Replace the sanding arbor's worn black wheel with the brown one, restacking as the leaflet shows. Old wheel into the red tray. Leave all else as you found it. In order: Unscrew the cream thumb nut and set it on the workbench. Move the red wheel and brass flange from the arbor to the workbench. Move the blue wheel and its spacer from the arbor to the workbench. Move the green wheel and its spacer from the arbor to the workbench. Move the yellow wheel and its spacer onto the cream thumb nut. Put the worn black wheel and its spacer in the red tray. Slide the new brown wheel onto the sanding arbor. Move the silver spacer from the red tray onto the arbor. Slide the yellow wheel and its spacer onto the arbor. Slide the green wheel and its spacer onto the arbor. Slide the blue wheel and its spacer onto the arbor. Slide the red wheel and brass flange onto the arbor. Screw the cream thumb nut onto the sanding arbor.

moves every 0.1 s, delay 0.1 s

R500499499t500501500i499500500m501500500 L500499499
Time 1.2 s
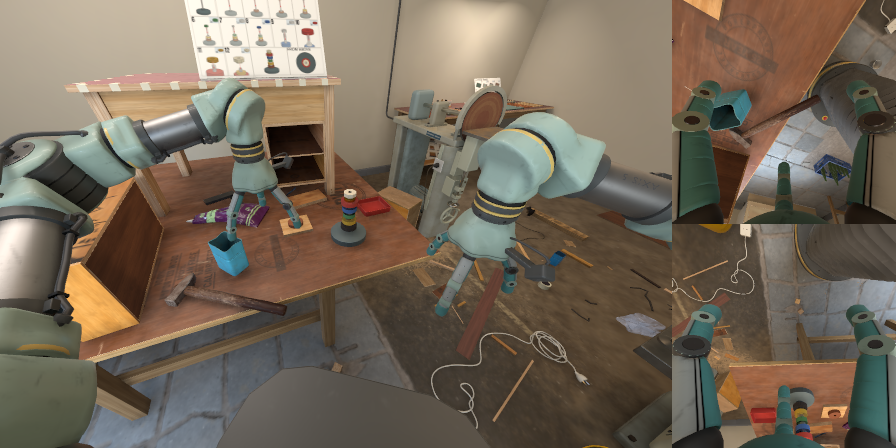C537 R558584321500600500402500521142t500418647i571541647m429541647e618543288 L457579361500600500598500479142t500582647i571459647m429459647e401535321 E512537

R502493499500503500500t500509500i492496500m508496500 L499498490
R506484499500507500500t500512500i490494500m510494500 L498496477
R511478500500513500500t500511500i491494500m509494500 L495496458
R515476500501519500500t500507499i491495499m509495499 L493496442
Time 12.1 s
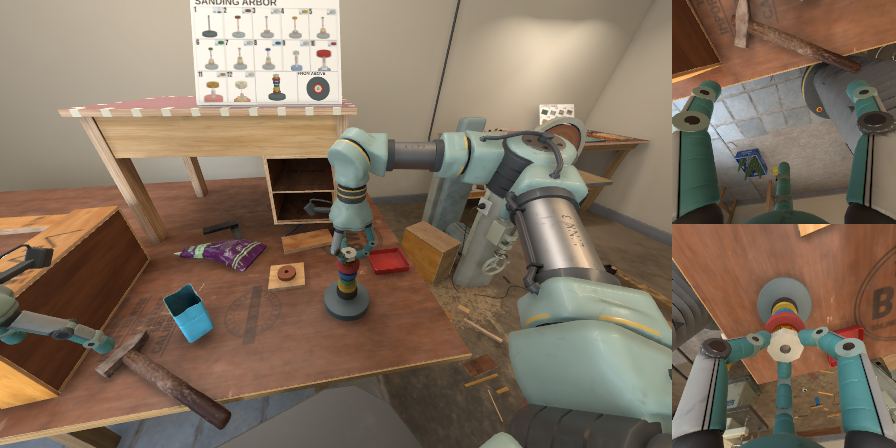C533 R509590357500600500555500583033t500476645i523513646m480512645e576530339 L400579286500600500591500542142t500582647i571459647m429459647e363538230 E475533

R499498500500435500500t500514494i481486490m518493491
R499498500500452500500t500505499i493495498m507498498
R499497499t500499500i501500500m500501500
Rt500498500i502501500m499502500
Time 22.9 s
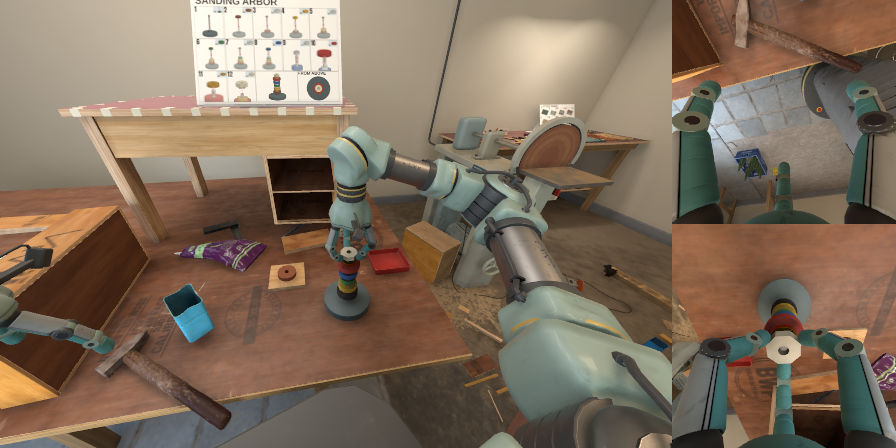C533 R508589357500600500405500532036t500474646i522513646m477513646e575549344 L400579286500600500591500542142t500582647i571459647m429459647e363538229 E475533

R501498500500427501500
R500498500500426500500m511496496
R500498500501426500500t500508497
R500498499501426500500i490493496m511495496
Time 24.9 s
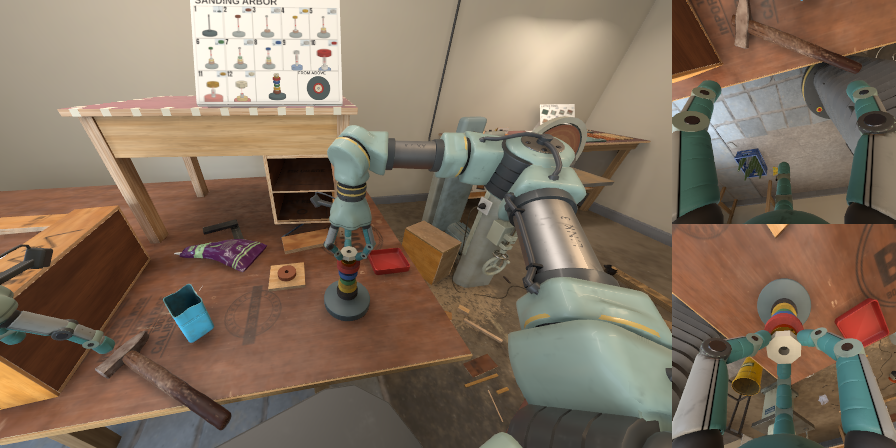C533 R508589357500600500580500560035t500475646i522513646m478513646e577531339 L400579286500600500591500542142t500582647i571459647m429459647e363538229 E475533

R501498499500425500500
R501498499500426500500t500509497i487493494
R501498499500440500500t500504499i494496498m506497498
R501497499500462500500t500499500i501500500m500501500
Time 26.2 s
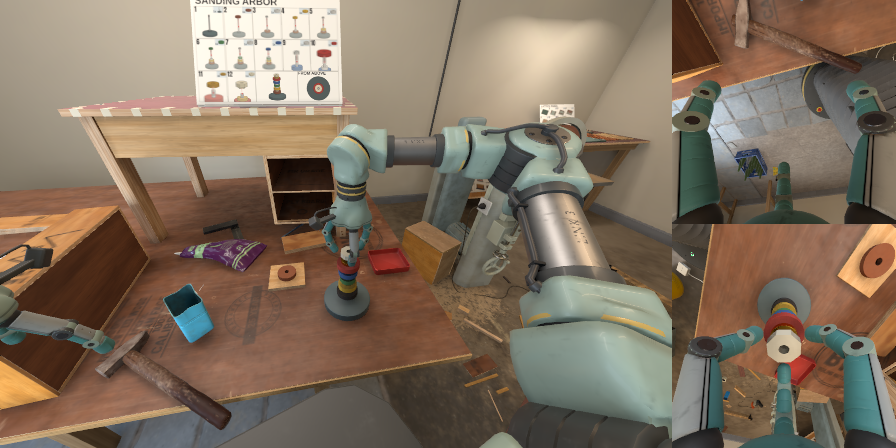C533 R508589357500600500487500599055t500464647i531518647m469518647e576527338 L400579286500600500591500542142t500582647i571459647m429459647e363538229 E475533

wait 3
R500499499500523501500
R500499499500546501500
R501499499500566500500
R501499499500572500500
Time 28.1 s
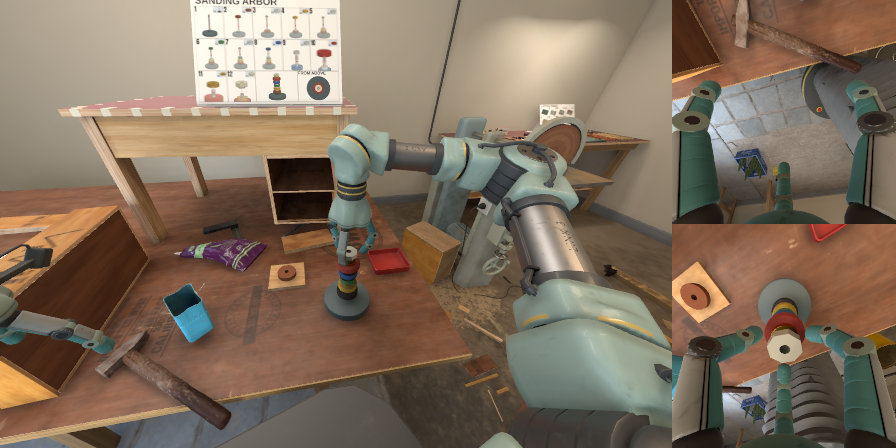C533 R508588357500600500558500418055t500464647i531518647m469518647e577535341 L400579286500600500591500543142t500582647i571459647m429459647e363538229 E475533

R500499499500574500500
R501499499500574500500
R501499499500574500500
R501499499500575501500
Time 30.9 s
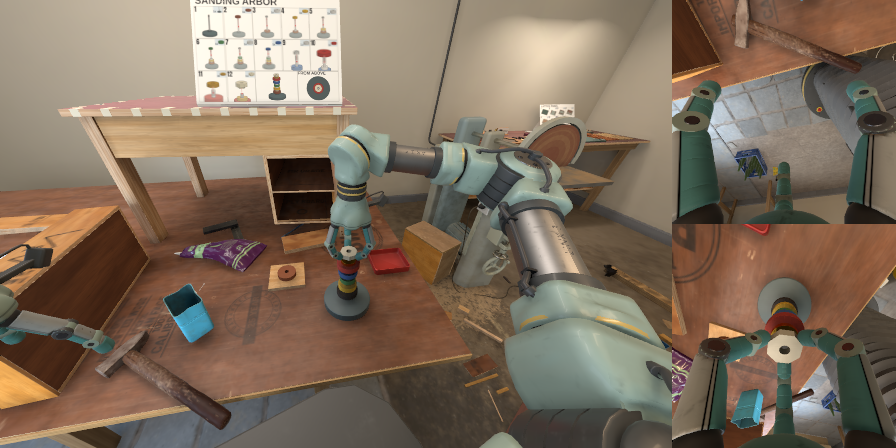C533 R508589357499600500512500401035t500474646i522513646m479513646e577537341 L400579286500600500591500542142t500582647i571459647m429459647e363538230 E475533

R500499499501426500500t500510496m512493495
R500499499501425500500
R500498499500425500500
R500498500500425500500
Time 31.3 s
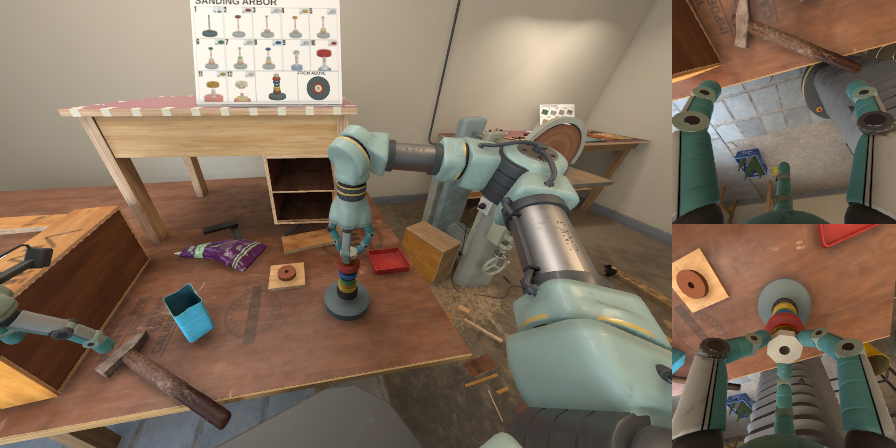C533 R508589357500600500581500442035t500474646i522513646m479513646e577534340 L400579286500600500591500542142t500582647i571459647m429459647e363538230 E475533

R500498500500426500500
R500498500501426500500
R500498499501426500500
R500498499501426500500
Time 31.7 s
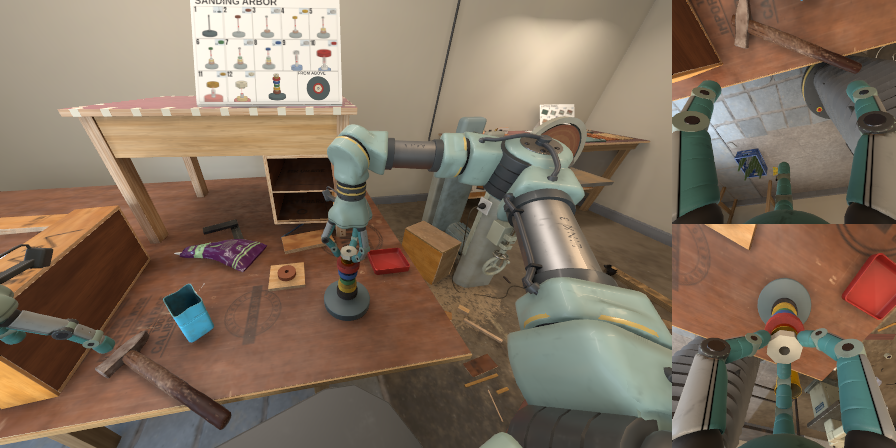C533 R508589357500600500598500520035t500474646i522513646m478513646e576531340 L400579286500600500591500542142t500582647i571459647m429459647e363538230 E475533

R500498500500426500500
R500498500500425500500
R500498500500425500500
R500498499500429500500t500507497i492493496m510496496
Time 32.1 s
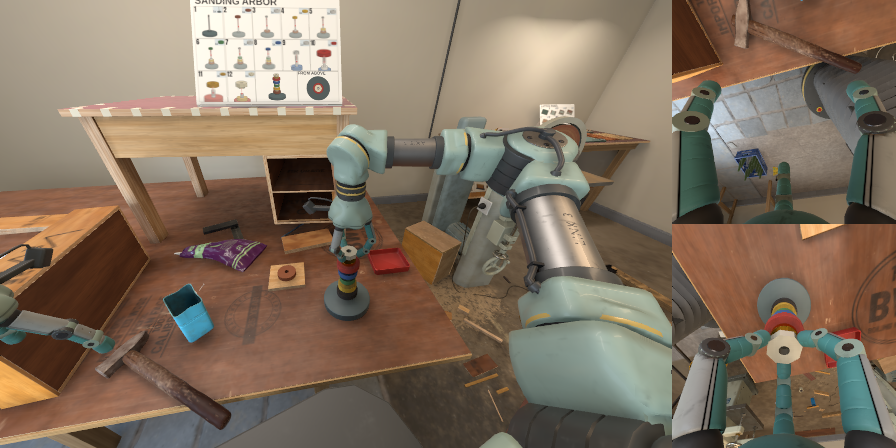C533 R508589357500600500551500586035t500474646i521513646m478512646e576528339 L400579286500600500591500542142t500582647i571459647m429459647e363538230 E475533

R500498499500449500500t500503499i498498499m504499499
R500497499500471501500t500499500i501501500m500501500
Rt500498500i502501500m498501500
Rt500498500i503502500m498502500
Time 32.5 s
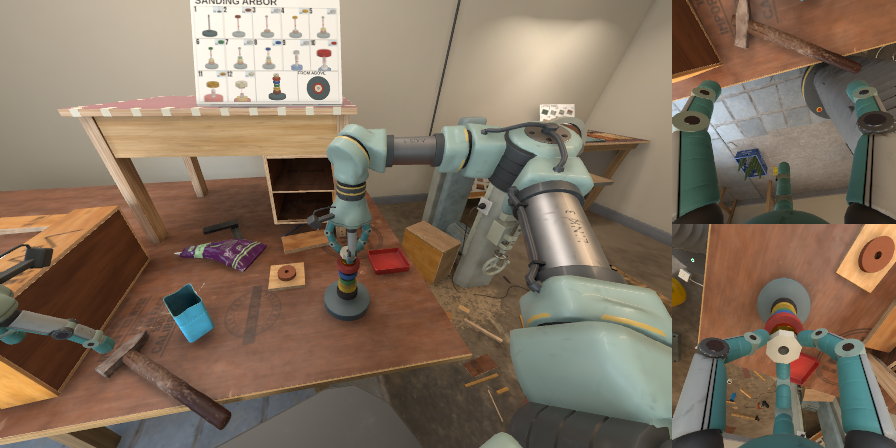C533 R508588357500600500490500600037t500472646i522514646m477512646e576527338 L400579286500600500591500542142t500582647i571459647m429459647e363538230 E475533

Rt500497500i504502500m497503500
R500499499t500494500i507504500m494505500
hold
Rt500496500i504502501
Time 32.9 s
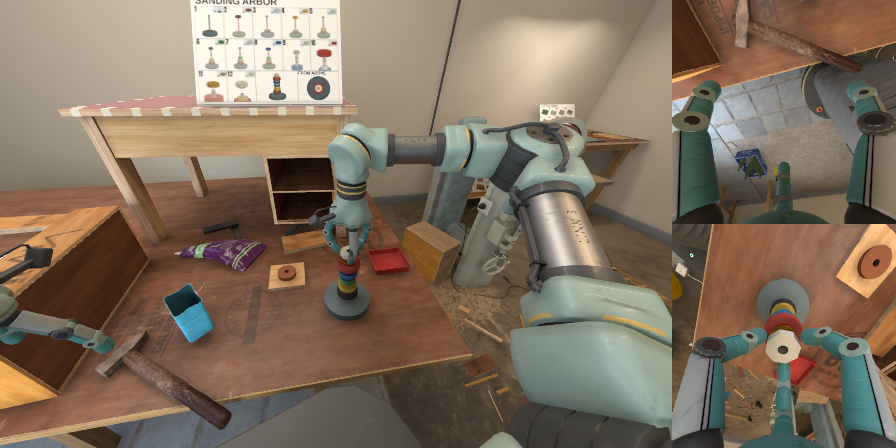C533 R508588357500600500487500599047t500468646i526516646m473515646e576527338 L400579286500600500591500542142t500582647i571459647m429459647e363538230 E475533

R501499499500504500500
R501499499500522500500
R501499499500543500500i501500500
R501499499500559500500
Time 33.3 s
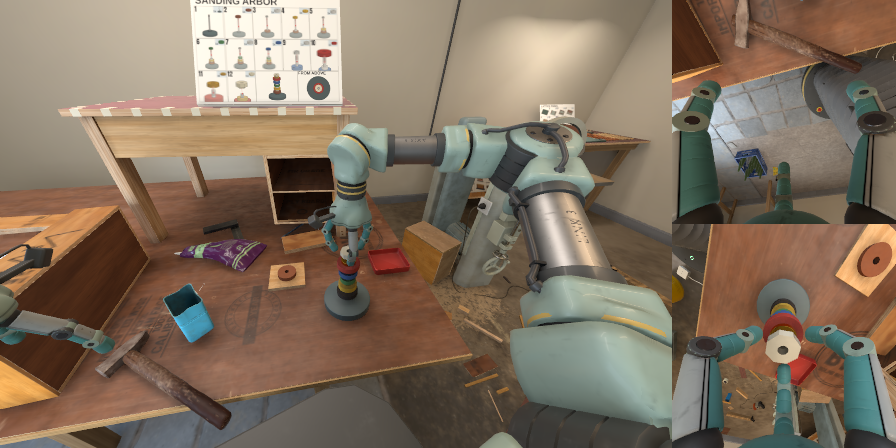C533 R508588357500600500493500600055t500464646i531518647m469518646e576527338 L400579286500600500591500542142t500582647i571459647m429459647e363538230 E475533

R500499499500567500500
R500498499500569500500
R501499499500570500500
R501499499500570500500
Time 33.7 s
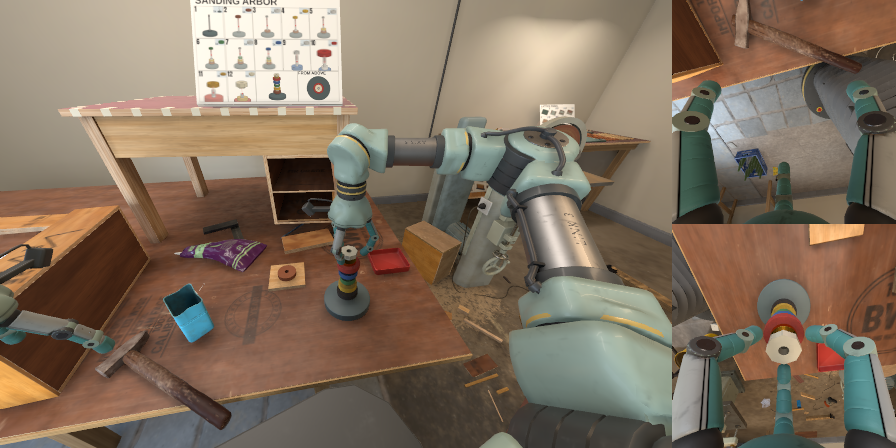C533 R508588357500600500558500582056t500464646i531518647m469518646e576529339 L400579286500600500591500542142t500582647i571459647m429459647e363538229 E475533

R501499499500570500500
R501498499500570500500
R501499499500570500500
R500499499500570500500
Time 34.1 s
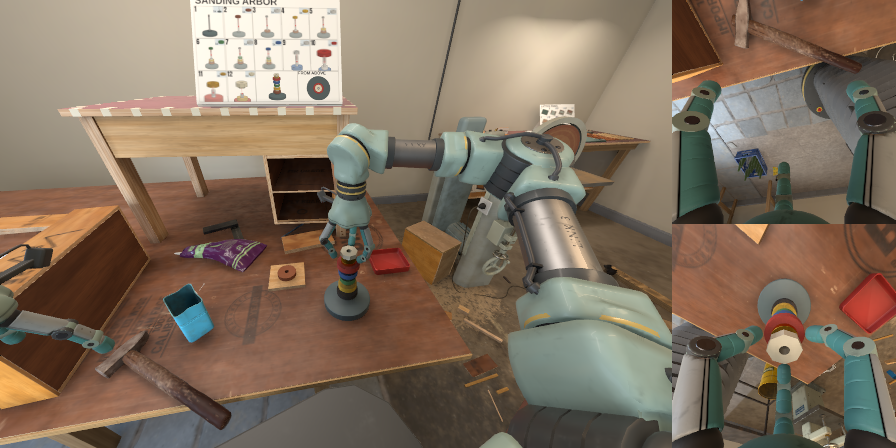C533 R508588357500600500598500518056t500464646i531518647m469518646e576531340 L400579286500600500591500542142t500582647i571459647m429459647e363538229 E475533

R500499499500569500500
R500499499500569500500
R500498499500569500500
R501499499500570500500
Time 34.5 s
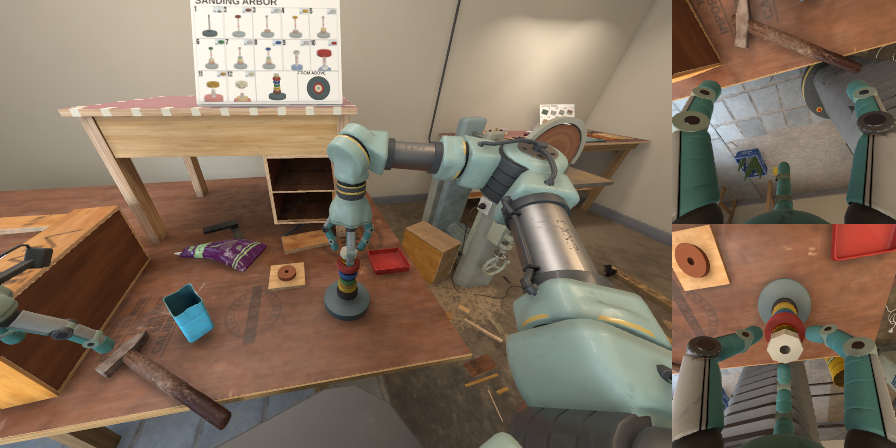C533 R508588357500600500583500444056t500464646i531518647m469518646e576534340 L400579286500600500591500542142t500582647i571459647m429459647e363538229 E475533

R501499499500570500500
R501499499500570500500
R500499499500570500500
R500499499500570500500
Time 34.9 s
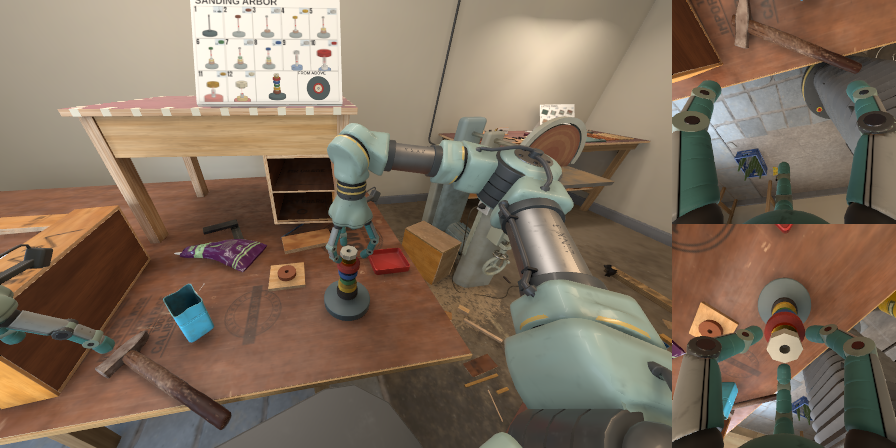C533 R508588357500600500519500402056t500464646i531518647m469518646e576537341 L400579286500600500591500542142t500582647i571459647m429459647e363538229 E475533

R500499499500570500500
R501499499500570500500
R501499499500570500500
R501499499500570500500
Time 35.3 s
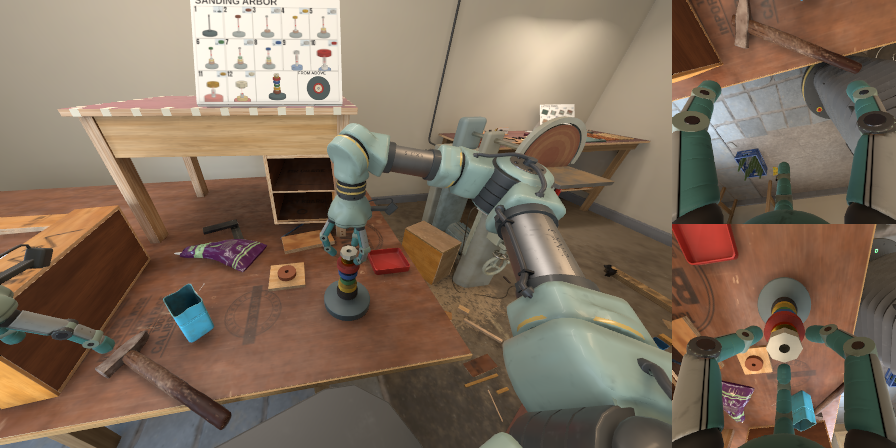C533 R508588357500600500445500417056t500464646i531518647m469518646e576540342 L400579286500600500591500542142t500582647i571459647m429459647e363538229 E475533

R500499499500566500500t500504500i496498500m503498500
R500499499500548500500t500511500i490494500m510494500
R501500499500527500500t500511500i490494500m510494500
R501500499t500502500i497498499m503498499
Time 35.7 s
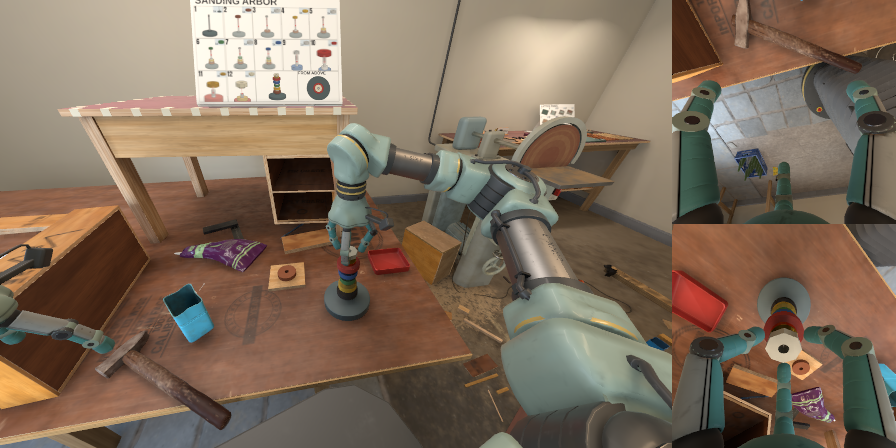C533 R508588357500600500403500475047t500469646i528516647m472516647e575544343 L400579286500600500591500542142t500582647i571459647m429459647e363538229 E475533

R501500499500499500500t500504498i494496497m506497497
R500500498500479500500t500508496i489494495m510494495
R500499499500457500500t500510496i488493495m511493495
R501498499500440500500m511495496
